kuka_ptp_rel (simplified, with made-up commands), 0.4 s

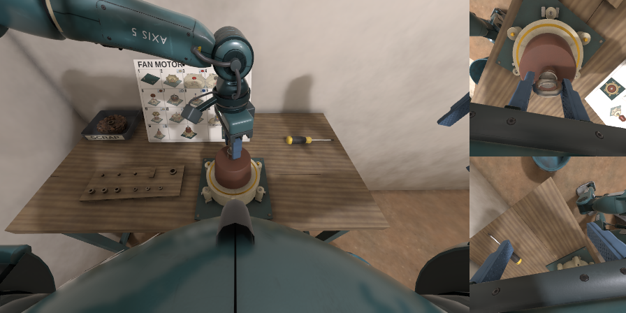R joints 134 87 -103 119 -71 114 -33, 310 -389 296, 1 2 -100, -94 35 0, 110. L joints 119 14 -112 103 -65 71 10, 393 6 190, 0 0 -100, 93 36 0, 39. Torso joints 390. Base. Head 0 50. Camera 107 0 494, 64 0 -77, 0 -100 0

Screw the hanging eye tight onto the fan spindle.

R: PTP_REL {A1 0.05, A2 -0.06, A3 0.05, A4 -0.03, A5 0.07, A6 0.06, A7 0.05}
L: PTP_REL {A1 -5.02, A2 1.50, A3 5.70, A4 -0.31, A5 -4.28, A6 5.25, A7 -47.07}
L: GRIP(0.8)
